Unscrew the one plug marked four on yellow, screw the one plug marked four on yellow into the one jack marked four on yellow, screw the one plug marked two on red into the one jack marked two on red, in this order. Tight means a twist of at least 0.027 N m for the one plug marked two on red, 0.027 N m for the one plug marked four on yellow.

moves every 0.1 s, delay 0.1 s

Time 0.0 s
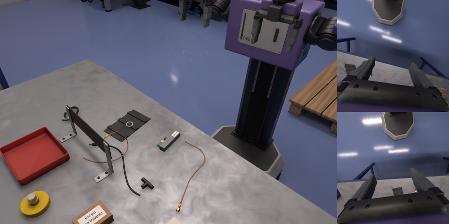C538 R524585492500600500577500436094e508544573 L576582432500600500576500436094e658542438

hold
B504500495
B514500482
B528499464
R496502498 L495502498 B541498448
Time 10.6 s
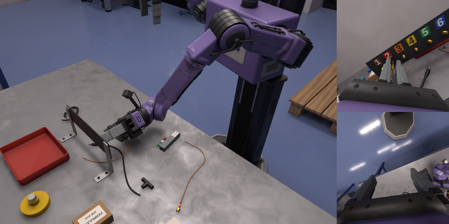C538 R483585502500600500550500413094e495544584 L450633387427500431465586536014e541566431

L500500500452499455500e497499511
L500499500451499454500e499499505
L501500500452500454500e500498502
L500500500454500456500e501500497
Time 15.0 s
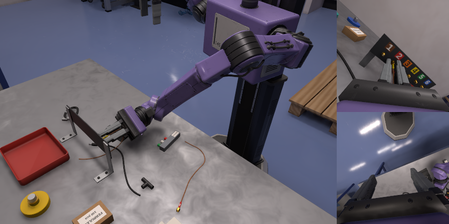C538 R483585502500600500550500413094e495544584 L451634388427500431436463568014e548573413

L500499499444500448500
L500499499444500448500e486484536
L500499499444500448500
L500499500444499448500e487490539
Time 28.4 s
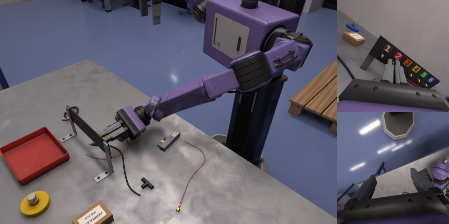C538 R483585502500600500550500413094e495544584 L451633387428500431451430552007e555585401

L502500502557500552500e501503498
L502500502554500550500e500500500
L502500502540500537500e498498502
hold
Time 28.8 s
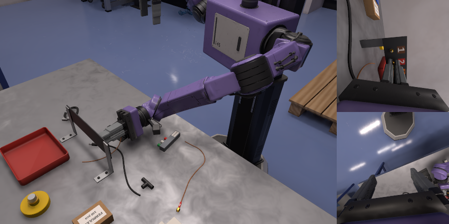C538 R483586502500600500550500413094e495544584 L451633387428500431492401508007e555586401

hold
hold
hold
hold
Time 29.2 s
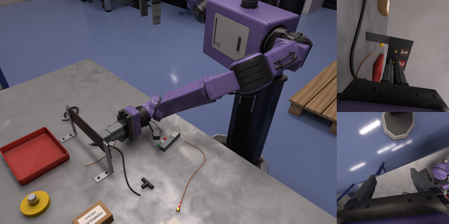C538 R483585502500600500550500413094e495544584 L451633387428500431500400500007e555585401

L502500502483500484510
L502500502466500468507
L502500502452500455500e487473521
L500499500446500450500
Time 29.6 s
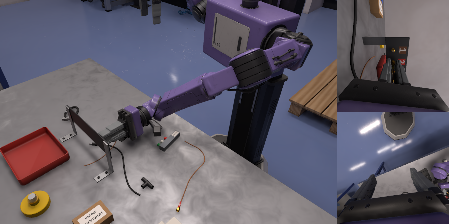C538 R483585502499600500550500413094e495544584 L451633388427500431475407526014e553581404

L499500499445500448500e484475528
L499500499444500448500
L500499499444499448500e485478532
L500499499444500448500
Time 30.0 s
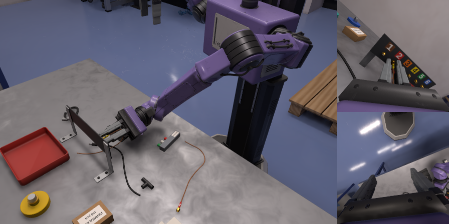C538 R483585502500600500550500413094e495544584 L451634388427500431436464568014e547573413

L500499499444499448500e486482536
L500499500444500448500
L500499500444500448500e487488538
L500499500444500448500
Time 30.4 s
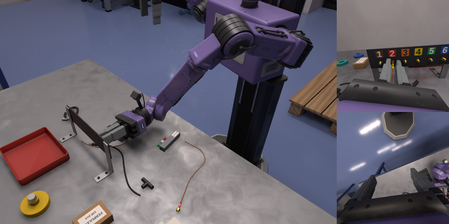C538 R483585502500600500550500413094e495544584 L451633388427500431438544565014e543568425

L500500499444499448500e490494534
L500499499444499448500e493496524
L500499499444499448500e497498511
L500499500445500448500e500499501
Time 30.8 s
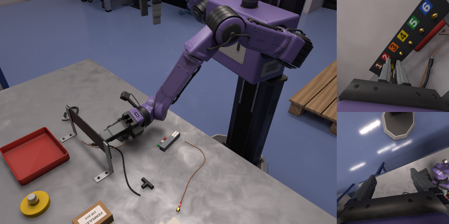C538 R483585502500600500550500413094e495544584 L451633388428500431481596520014e540566434

L500500500445500448500e501500498
L500500500447500450500e500500502
L500500500461500463500
L500500500477500479500
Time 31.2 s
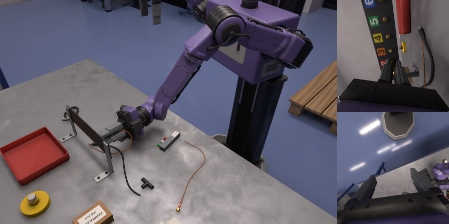C538 R483585502500600500550500413094e495544584 L451633388428500431533588465014e540566434

hold
L500500500497500497485
hold
hold
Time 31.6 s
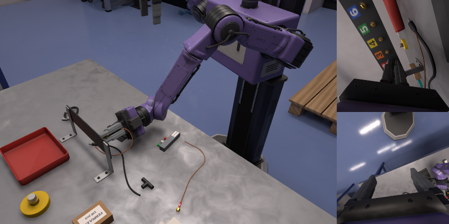C538 R483585502500600500550500413094e495544584 L451633388428500431540582458008e540566435

hold
L500500499503500503500
L500500500517500516500e504501486
L501500500534500531500
L501500500547500544500e510505466
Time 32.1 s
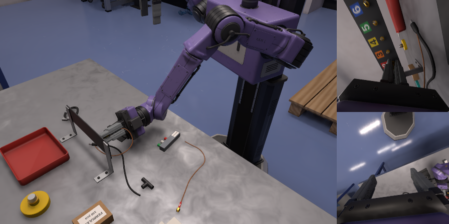C538 R483585502500600500550500413094e495544584 L451633388428500431528591470008e540566432

L501500500553500549500
L501501500555500551500e513512460
L501501500556500552500
L501500500556500552500e515517461
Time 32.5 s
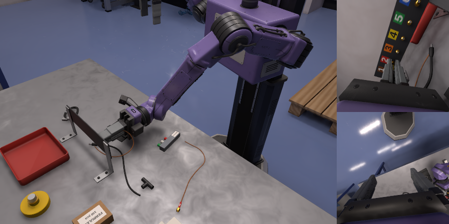C538 R483585502500600500550500413094e495544584 L451633388428500431475593526008e544569421

L501500501556500552500
L501500501556500552500e516522465
L501500501557500552500
L501500501557500552500e517526469
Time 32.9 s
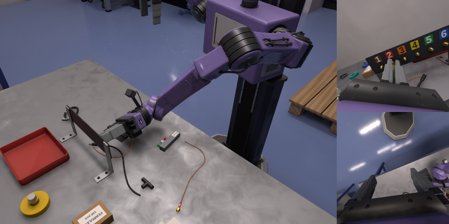C538 R483586502500600500550500413094e495544584 L451633388428500431433526570008e549575410

L501500501556500552500
L501500501556500552500e517529474
L502500501556500552500e511525482
L502500501556500552500e508517488
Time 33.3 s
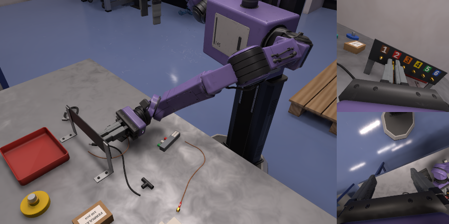C538 R483585502500600500550500413094e495544584 L451633388427500431439454565008e554584402

L502500501556500552500e503508495
L502500502556500552500e502505497
L502500502554500549500e502505497
L502500502539500536500
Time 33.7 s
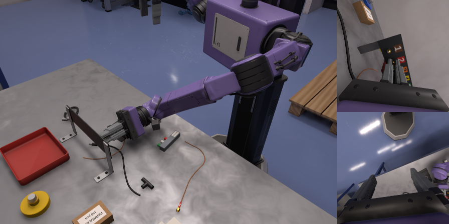C538 R483586502500600500550500413094e495544584 L451633388428500431482404520008e555586400

L502500502523500521500
hold
hold
hold
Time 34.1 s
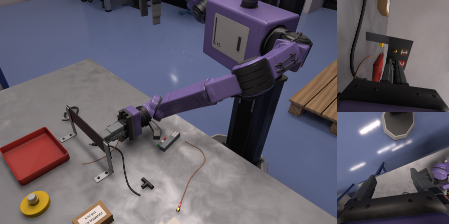C538 R483586502500600500550500413094e495544584 L451633388428500431500400500008e556587399

hold
L502500502483500484510
L501500502466500468506
L501500502451500454500
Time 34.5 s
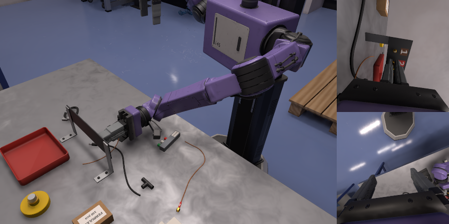C538 R483585502500600500550500413094e495544584 L451634388427500431488401512015e555585401

L500499500445500449500
L500500499444500448500e484472527
L500500498444499448500
L500500499444499448500e485477531
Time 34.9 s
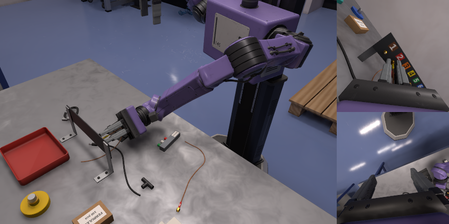C538 R483585502500600500550500413094e495544584 L451634388427500431443445561014e550576409

L500499499444499448500
L500499500444500448500e485481535
L500499499444500448500
L500499499444500448500e487486537
